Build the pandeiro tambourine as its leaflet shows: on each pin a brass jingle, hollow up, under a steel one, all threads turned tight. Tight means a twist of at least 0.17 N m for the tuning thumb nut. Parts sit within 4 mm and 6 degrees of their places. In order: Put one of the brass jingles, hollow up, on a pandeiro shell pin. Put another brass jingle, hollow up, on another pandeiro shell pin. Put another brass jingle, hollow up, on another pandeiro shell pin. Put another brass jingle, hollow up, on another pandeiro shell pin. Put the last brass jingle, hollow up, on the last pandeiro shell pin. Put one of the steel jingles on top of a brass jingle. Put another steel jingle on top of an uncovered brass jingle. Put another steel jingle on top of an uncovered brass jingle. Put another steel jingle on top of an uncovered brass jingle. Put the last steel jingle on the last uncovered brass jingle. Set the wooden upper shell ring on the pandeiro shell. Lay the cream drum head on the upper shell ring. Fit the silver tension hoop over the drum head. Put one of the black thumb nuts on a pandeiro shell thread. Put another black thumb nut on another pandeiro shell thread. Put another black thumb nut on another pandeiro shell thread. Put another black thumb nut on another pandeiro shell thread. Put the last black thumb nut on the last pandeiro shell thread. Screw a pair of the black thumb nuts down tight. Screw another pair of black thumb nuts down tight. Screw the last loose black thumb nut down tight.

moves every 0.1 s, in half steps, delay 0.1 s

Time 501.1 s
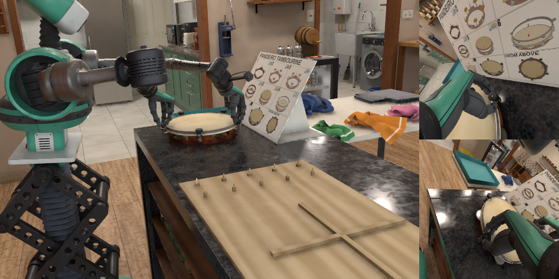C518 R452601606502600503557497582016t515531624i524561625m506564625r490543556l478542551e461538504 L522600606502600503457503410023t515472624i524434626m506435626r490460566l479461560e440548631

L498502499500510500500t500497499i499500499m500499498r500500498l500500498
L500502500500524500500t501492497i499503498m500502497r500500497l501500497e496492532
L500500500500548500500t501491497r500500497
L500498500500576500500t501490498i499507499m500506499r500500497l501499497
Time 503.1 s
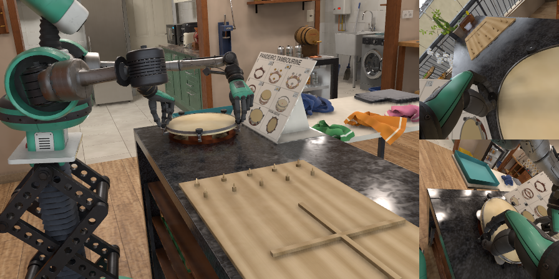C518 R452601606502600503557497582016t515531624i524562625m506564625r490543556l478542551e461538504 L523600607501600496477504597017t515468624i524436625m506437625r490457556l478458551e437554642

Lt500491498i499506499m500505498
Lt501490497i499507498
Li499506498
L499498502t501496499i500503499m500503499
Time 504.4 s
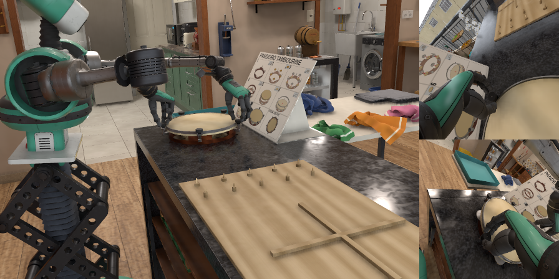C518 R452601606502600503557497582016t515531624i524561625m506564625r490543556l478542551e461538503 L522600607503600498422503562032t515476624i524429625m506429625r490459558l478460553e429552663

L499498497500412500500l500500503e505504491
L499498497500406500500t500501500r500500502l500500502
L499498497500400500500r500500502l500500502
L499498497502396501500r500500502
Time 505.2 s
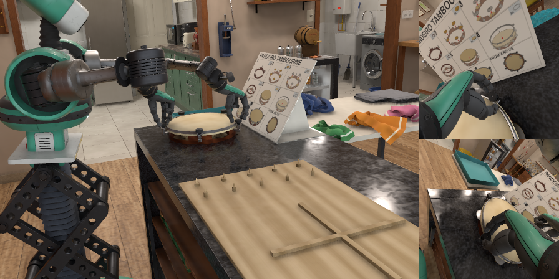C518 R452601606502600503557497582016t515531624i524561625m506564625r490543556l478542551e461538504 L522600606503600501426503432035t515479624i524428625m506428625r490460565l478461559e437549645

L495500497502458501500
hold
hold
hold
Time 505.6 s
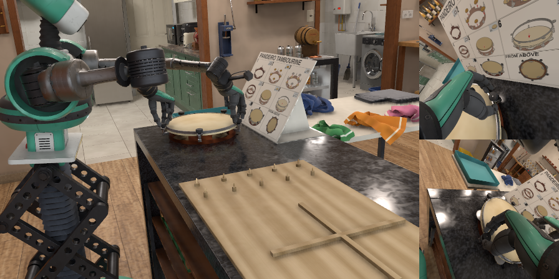C518 R452601606502600503557496582016t515531624i524561625m506564625r490543556l478542551e461538504 L522599606502600503457504410035t515479624i524428625m506428625r490460566l478461559e440548632

hold
L501504498t500497500i500503500m500502500
L503508499t500491500i500509500m500508500
Lt500488500i500512500m500512500
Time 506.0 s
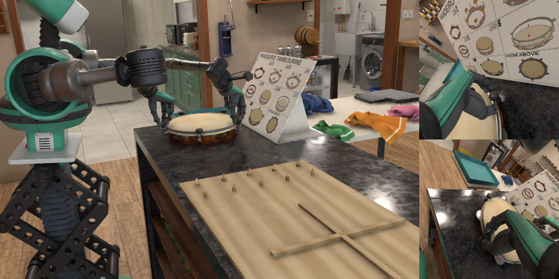C518 R452601606502600503557497582016t515531624i524561625m506564625r490543556l478542551e461538504 L522600606502600503456504410035t515478624i524429625m506429625r490460566l478461559e440549631

Lt500494500i500506500m500505500
Lt501494498i499503499m500501499r500500499
Lt502483493i498508496m499505496r500500497l501500498
Lt503471487i497515494m499512494
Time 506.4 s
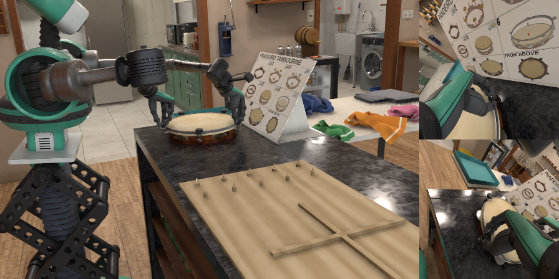C518 R452601606502600503557497582016t515531624i524561625m506564625r490543556l478542551e461538504 L522600606502600503456503410018t515469624i524435626m506436625r490460565l478461559e440549631

L500498500500504500500i497516494m499512494r500500497l501500497
L500498500500518500500t503475489i497518494m500512495r500500497
L499498502500536500500t502482494i498514496m500509497l501500498
L499498502500558500500r500500497l500500498
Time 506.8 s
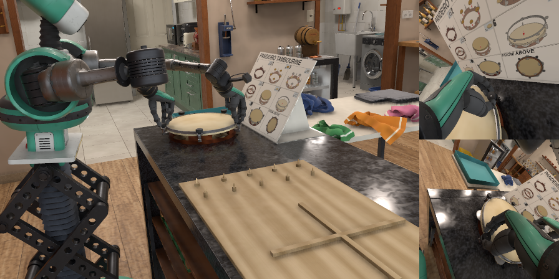C518 R452601606502600503557496582016t515531624i524561625m506564625r490543556l478542551e461538504 L522601606502600503448504415015t515466623i523435625m506438624r490460561l479461556e440549633

L499498502500574500500t502481493l500500498
L499498502500580500500t502478491i498514495m500509496r500499497l500500498e474494584
L499498502498576499500t503475490i498516495m500510496l500499498
L500498500498548499500t503472488i498517494m500512495l500499498
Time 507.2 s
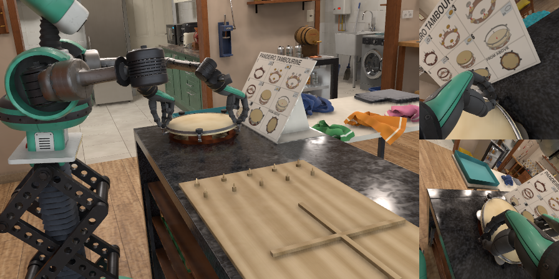C518 R452601606502600503557496582016t515531624i524561625m506564625r490543556l478542551e461538504 L522601606503600502412504453015t515467623i524436625m506438624r490459558l479461553e436549649

Lt503471487i497518493m500513494r499499498
Lt502474489i497516494m500511495l500499499
Lt502480493i497512496m500508497l500499499
L500498500500504500500r500498499
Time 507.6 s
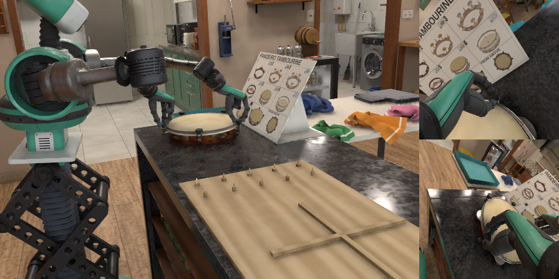C518 R452601606502600503557497582016t515531624i524561625m506564625r490543556l478542551e461538504 L522601606504600501406504466015t515467623i524437625m506438624r490458556l478459552e433549655

L499498502500522500500
L499498502500542500500
L499498502500552500500t502478491i498514495m500509496
L499498502500550500500t502475489i498515494m500510495e485500528
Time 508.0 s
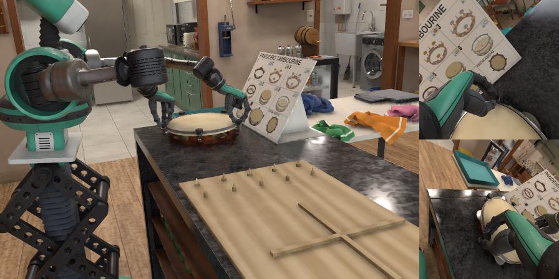C518 R452601606502600503557497582016t515531624i524561625m506564625r490543556l478542551e461538504 L522601606504600501401504486015t515468624i524436625m506438624r490457556l478459551e432549658

L500498500498532499500t503472488i497517494m500512494
Lt503470487i497517494
Rm500492497 Lt502473489i497515495m499511495
Lt501480492i498512496m499508496
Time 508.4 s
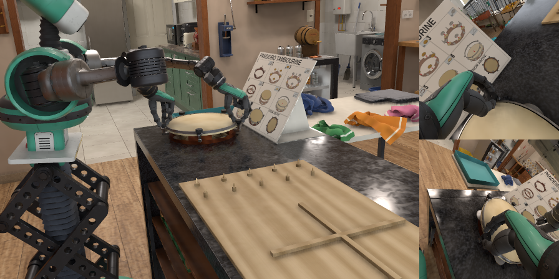C518 R452601606502600503557497582016t515532624i524561625m506564625r490543556l478542551e461538504 L522601606504600499400504506015t515467623i525437625m506438624r490457556l478459551e430550662

hold
hold
L499498502
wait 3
L499496502502534501500
L499496502502562501500
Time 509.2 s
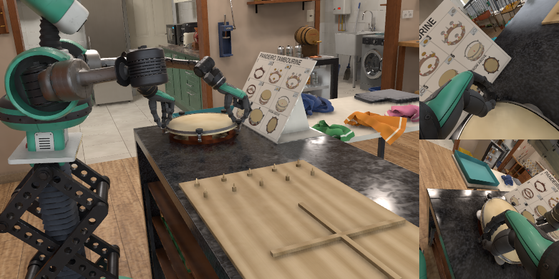C518 R452601606502600503557497582016t515531624i524561625m506564625r490543556l478542551e461538504 L522601606504600499400504508015t514467623i525437625m505438624r490457556l478459551e430550662

L499496502498546499500t503477491i497514495m500509496
Lt503474489i497516494m500511495
L500496500t503475490i497515495m500510496
Lt502480493i497513496m501508497
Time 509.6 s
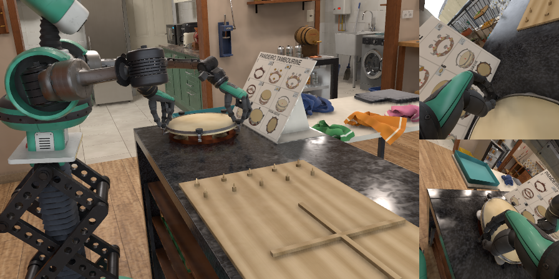C518 R452601606502600503557497582016t515531624i524561625m506564625r490543556l478542551e461538504 L522601607503600498406503534015t515467623i524437625m505438624r490457556l478459551e428552664

L498496499501506498500
L500496500500534500500
L500498500500558500500
L500498500500544500500t502478492i498515495m500509496
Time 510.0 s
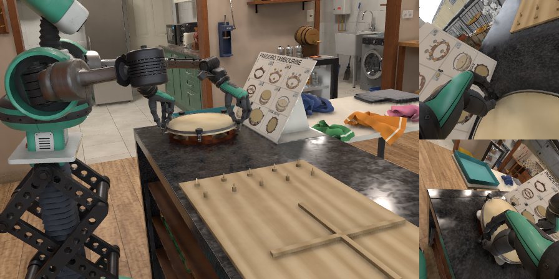C518 R452601606502600503557497582016t515531624i524561625m506564625r490543556l478542551e461538504 L523601607503600498413503549016t515467623i524436626m506438625r490457556l478459551e428552664

Lt502475490i498516494m499510495
Lt502477491
Lt502480492i497513495m500508496
L499496502498506499500
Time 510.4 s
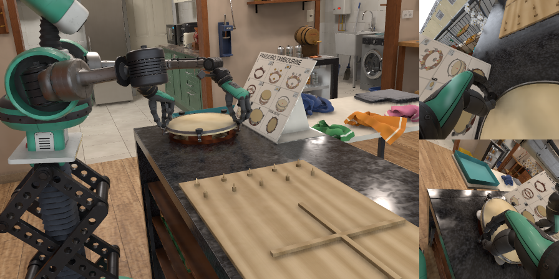C518 R452601606502600503557497582016t515531624i524561625m506564625r490543556l478542551e461538504 L523601607502600498420503560015t514467623i525437625m505438624r490457556l478459551e429554662

L499496502501534498500
L499496502501558498500
L500498500500544500500t502479492i497515495m500509496
Lt502476490i497516494m500511495
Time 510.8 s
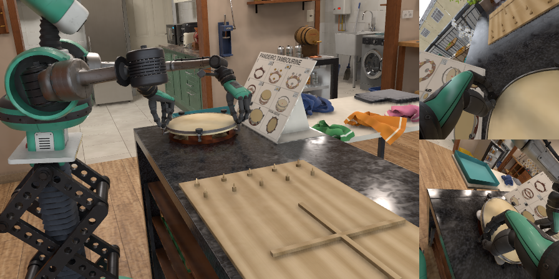C518 R452601606502600503557497582016t515531624i524561625m506564625r490543556l478542551e461538504 L523601607502600497439504579015t515467623i524436625m506438624r490457556l478459551e431556659

L498496499t502477491i497516495m500510496
Lt501481493i498514496m500508497
hold
Rt502514495i499495498m500492496 Li498514495
L499498502500518500500
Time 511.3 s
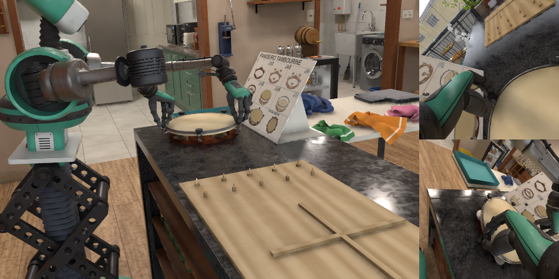C518 R452601606502600503557497582016t515531624i524561625m506564625r490543556l478542551e461538504 L523601607502600497442504581015t515467623i524436626m506438625r490457556l478459551e431557657

L501496503500548500500
L500498500500554500500
L499498497500532500500t501479492i497514495m500509496
hold
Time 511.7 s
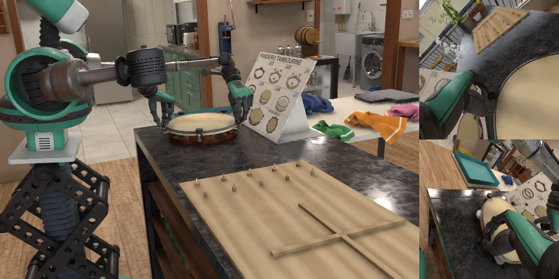C518 R452601606502600503557497582016t516531624i524561625m507563624r490543556l478542551e461538504 L523601607501600496464504593015t515467623i524436625m506438624r490457556l478459551e435556649

hold
Lt502475490i497516494m500510495
L499496502t501486495i498509497m500506497
L500492500t500499500i500501500m500501500
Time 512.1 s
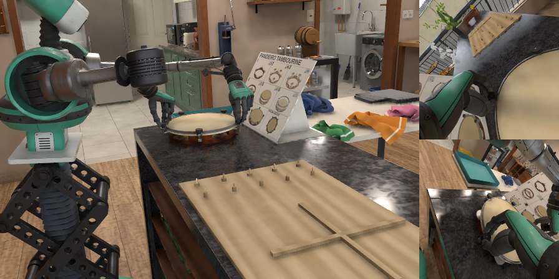C518 R452601606502600503557497582016t516531624i524562625m507563624r490543556l478542551e461538504 L523601607501600496468504595015t515467623i524436625m506438624r490457556l478459551e436555646

Lt500501500i500499500m500499500
L498492499t500501500i500499500m500498500
Lt500501500i500498500m500498500
Lt500502500i500498500m500497500
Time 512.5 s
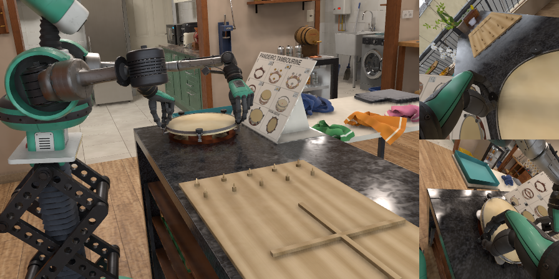C518 R452601606502600503557497582016t516531624i524562625m507563624r490543556l478542551e461538504 L523600607501600496468504595019t515470624i524434626m506436625r490457556l478459551e436555646

L498502499500492500500t500508500i500494500m500493500r500501502l500501502
L498502499500476500500r500502506l501502505e487502541
L497500501500456500500r500501504l500501504
L497498501500432500500m500498501r500503504
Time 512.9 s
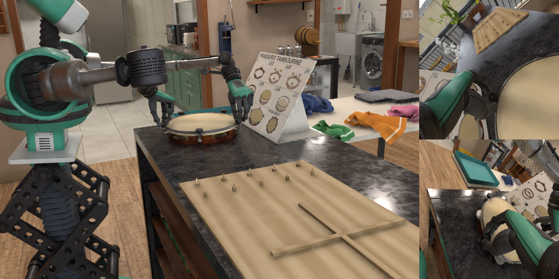C518 R452601606502600503557497582016t516531624i524562625m507563624r490543556l478542551e461538504 L523600607501600497457503590032t515476624i524429626m506430625r490458560l479460554e435555650

L496500498500418500500t500501501r500502504l500500502
L496498495498414499500
L496498495497416501500
L497500496497416501500r500500502l500500502
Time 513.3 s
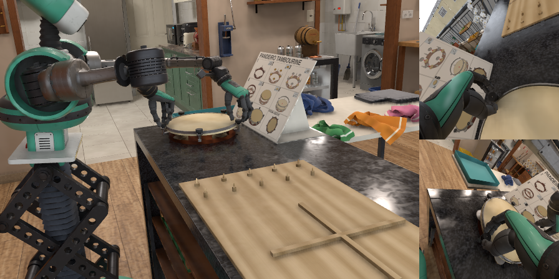C518 R452601606502600503557497582016t516531624i524562625m507563624r490543556l478542551e461538504 L522600607503600499414503550035t515478625i524428626m506428626r490461564l478460557e429553663

L499500497500412500500
L499498497500406500500
L499498497500402500500r500499501l501500501
L500498496502400501500
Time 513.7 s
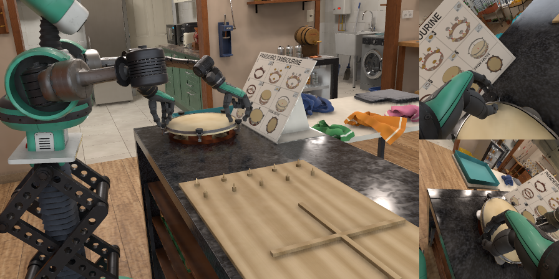C518 R452601606502600503557497582016t516531624i524562625m507563624r490543556l478542551e461538504 L522600607504600500401504486035t515478625i524428626m506428626r490461565l478460559e430549661

L499498497501400503500e538494411
Rt500514496i500495499m499492497 L499498497501400503500l500501501
L499498497502400501500
L497500496502426501500
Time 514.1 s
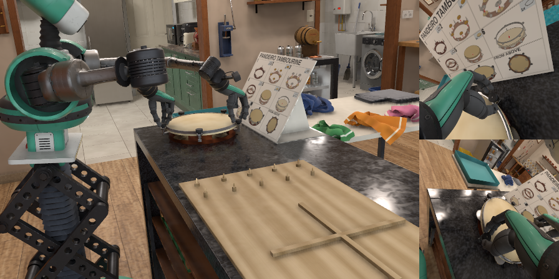C518 R452601606502600503557497582016t515531624i524561625m506563625r490543556l478542551e461538504 L522599606503600501436503423035t515478625i524428626m506428626r490460566l479461560e438548644

L495502497501464503500
hold
hold
Lt500498500i500501500m500501500
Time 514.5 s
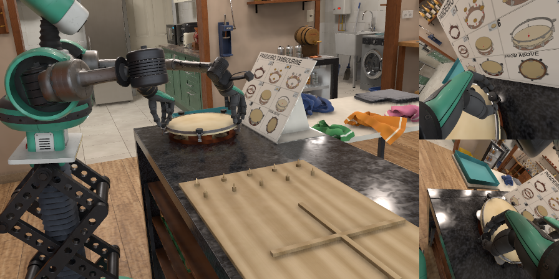C518 R452601606502600503557497582016t515531624i524561625m506564625r490543556l478542551e461538504 L522600606502600502457503410035t515478625i524428626m506428626r490460566l479461560e440549631

L498502499t500492500i500507500m500507500
L498504499t500487500i500512500m500512500
Lt500496500i500505500m500504500
Lt500492497i499504498m500503498r500500499l500499499
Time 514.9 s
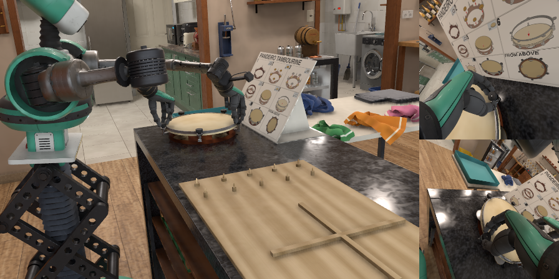C518 R452601606502600503557497582016t515531624i524561625m506564625r490543556l478542551e461538504 L522600606502600503457503410019t515469625i525435626m506436626r490460566l479461560e440549631

Lt502481492i498509496m500506495r500500497l501500497
Lt503473488i497513495m500511494l501500497
L498498499500502500500t503476490i498514496r500500497l501499497
L500498500500504500500t502479492m499510496r500500497l501500497
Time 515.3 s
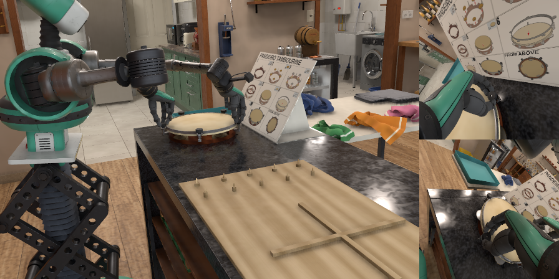C518 R452601606502600503557497582016t515531624i524561625m506564625r490543556l478542551e461538504 L522601606501600503456503410015t516466623i524434625m506437624r490460564l479461557e440550631

L500498500500518500500t502481493i498513496r500500497l500500498
L499498502500534500500m500509497r500500497l500500498e493490546
L499498502500542500500r500500497l500500498
L500498500500542500500t500480492l500499498
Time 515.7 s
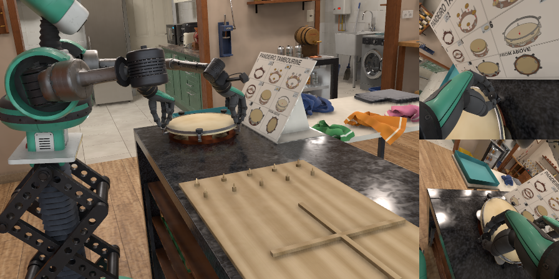C518 R452601606502600503557496582016t515531624i524561625m506564625r490543556l478542551e461538504 L522600606502600503442503419015t517467623i524435625m506438624r490460560l479460554e439549636

L498498499500528500500t499477491i497514496m500509496r500499498l500499498
Lt499473489i497516495m500510496
Lt500471487i497518494m500512495r499499498l500499499
Lr499499499l500499499
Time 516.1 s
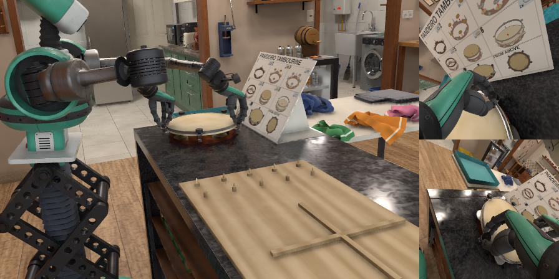C518 R452601606502600503557496582016t515532624i525561625m506564625r490543556l478542551e461538504 L522600606502600503429503429015t518466623i524435625m506438624r490459557l479459552e438548643

L500498500498504499500t499471487m500512494
L500498500498522499500r500498499
L500500500500540500500
L500498500500548500500
L500498500500546500500e482496545
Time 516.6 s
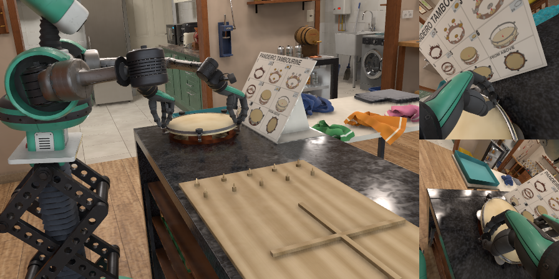C518 R452601606502600503557496582016t515532624i525561625m506564625r490543556l478542551e461538504 L522600606503600502419503441015t518466624i524435625m506439624r490457556l478458551e436549648

L500498500498530499500
L500498500t497471487
hold
hold
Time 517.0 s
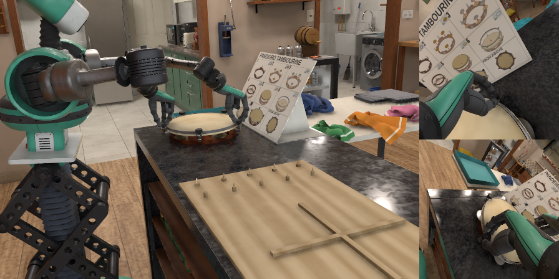C518 R452601606502600503557497582016t515532624i525561625m506564625r490543556l478542551e461538504 L522600606503600501408503460015t519467624i524435625m506439624r490457556l478459551e434548654

L500496500t497485495i499509498m500506498
L500494500t501500500i500501500m500501500
Lt500501500i500499500m500499500
Lt500501500i500498500m500498500
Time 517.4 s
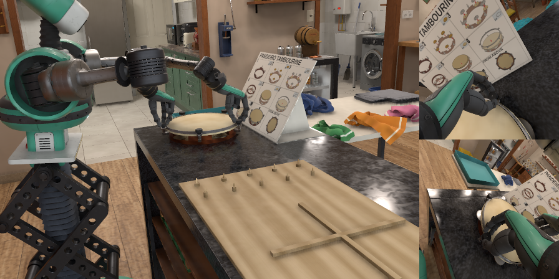C518 R452601606502600503557497582016t515532624i525561625m506564625r490543556l478542551e461538504 L522600606503600501408503460017t519469624i524434626m506439625r490457556l478459551e434548654

Lt499501500i500498500m500497500
L499496502500496500500t499502500i500497500m500497500
Rt502514496i498494498 L500498500500482500500t498509500i500494500m500492500r500502503l500501501
L498500499502466501500t497509500i499496500r500503504l501502505
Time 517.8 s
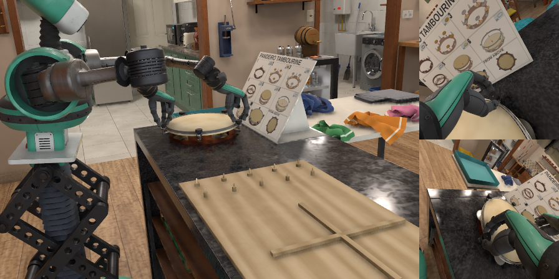C518 R452601606502600503557497582016t515532624i524561625m506564625r490543556l478542551e461538504 L522599606503600501410503457023t519471624i524431626m506435624r490457556l478459551e434548653

L499500497502448501500t497506500i499498500m500495501r500502506l500501504
L499500497500434500500l500501503
L499500497500428500500m500499501r500500502l500500502e521498416
L499500497502430501500r500500502
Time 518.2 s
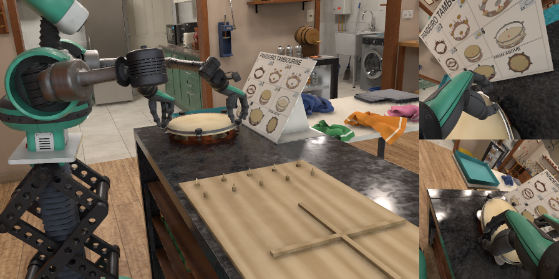C518 R452601606502600503557497582016t516532624i524561625m506564625r490543556l478542551e461538504 L522600606502600501434503425035t516479624i524428626m506429625r490460562l478460556e438549643

L498496499502456501500r500500502l501500502
L498500499500484500500r500500502
Lr500500502l500500502
Lr500500502
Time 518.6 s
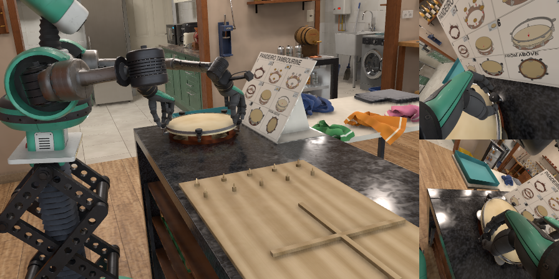C518 R452601606502600503557497582016t516532624i524561625m506563625r490543556l478542551e461538504 L522600606502600502457503410036t516479624i523428626m506428626r490460564l479461558e440549631

Lt499497500i500504500m500503500l500500502
L500502496t499492500i500509500m500509500
L500506496t500488500i500513500m500513500
Lt500489500i500507500m500506500
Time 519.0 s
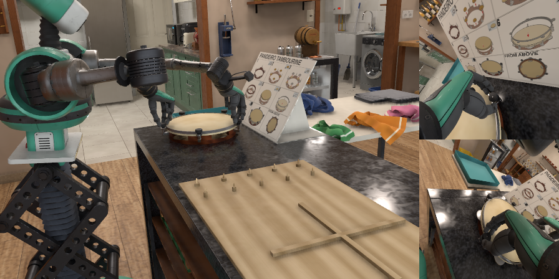C518 R452601606502600503557497582016t516531624i524561625m506563625r490543556l478542551e461538504 L522600605502600502456503410025t515474624i524434626m506434626r490460566l478461560e440549631

L501500498t500499500i500502499m500505499
Lt501489496i499508497m500506497r500500499l500500499
Lt503476491i498515495m500512494r500500497l501500497
Lt503474490i498515495m500512494
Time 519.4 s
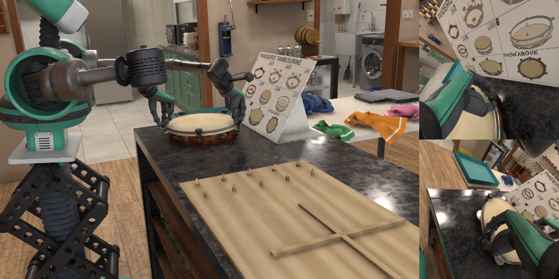C518 R452601606502600503557497582016t516531624i524561625m506563625r490543556l478542551e461538504 L522600605502600502456503410017t514470624i524437626m506439626r490460566l478461559e440549630

L500500500500504500500t504474490m499512494r500500497l501500497
Rt500514495 L500500500500518500500t505471488i497516494m499513494r500500497l501500498
L500498500500534500500t506469486i496518493m499515493r500500497l500500498
L500498500500544500500m500514493r500500497l500500498
